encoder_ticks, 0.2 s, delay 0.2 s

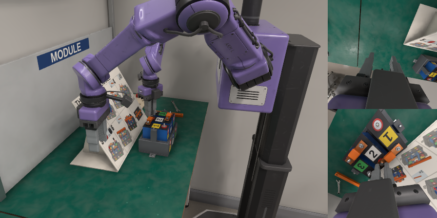R joints 112 16 54 113 -61 -66 -36, 387 -28 937, 0 0 -100, 64 77 0, 13. L joints 149 43 11 110 -39 -64 43, 467 336 1013, 0 0 -100, -3 -100 0, 46. Torso joints 820. Base. Camera 195 943 1435, 12 -89 -44, -99 -15 3
3326,2234,2666,3334,1353,1298,1640,13,3743,2541,2171,3302,1601,1325,2533,46,820,0,0,2048

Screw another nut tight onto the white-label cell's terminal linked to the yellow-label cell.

3401,2184,2599,3355,1382,1399,2091,7,3741,2542,2172,3301,1601,1326,2532,46,821,0,0,2048
